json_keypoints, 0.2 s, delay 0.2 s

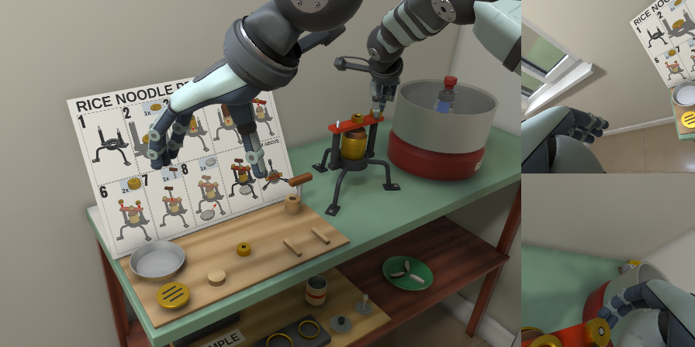R 417 -661 181, 0 0 -100, -10 -99 0, 26, tips 8 20 103, 18 60 105, 6 56 103, -9 36 47. L 538 -46 355, 0 0 -100, -100 0 0, 81, tips 13 10 103, 18 -89 104, 3 -89 105, -11 -90 102. Base. Camera 369 320 582, 26 -81 -52, -95 -32 2
{"right": {"points": [416.6, -661.2, 300.6, 419.0, -638.5, 180.6, 414.2, -683.8, 180.6], "thumb": [7.9, 19.8, 103.4], "index": [18.2, 60.0, 104.8], "middle": [5.6, 55.9, 102.9], "ring": [-8.6, 36.0, 47.1]}, "left": {"points": [538.3, -46.1, 474.7, 487.7, -45.8, 354.8, 588.3, -45.8, 354.5], "thumb": [12.6, 10.3, 103.3], "index": [17.8, -89.0, 104.3], "middle": [3.4, -89.5, 105.3], "ring": [-10.6, -90.1, 102.1]}, "base": [0.0, 0.0, 0.000]}

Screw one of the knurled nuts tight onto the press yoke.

{"right": {"points": [416.8, -660.5, 312.3, 419.7, -633.5, 192.3, 414.3, -688.0, 192.4], "thumb": [10.8, 15.7, 103.4], "index": [18.6, 62.2, 104.8], "middle": [5.6, 63.2, 104.4], "ring": [-8.6, 35.0, 51.1]}, "left": {"points": [537.8, -46.1, 474.9, 487.4, -45.9, 355.0, 588.0, -45.9, 354.9]}, "base": [-0.1, 0.0, -0.001]}
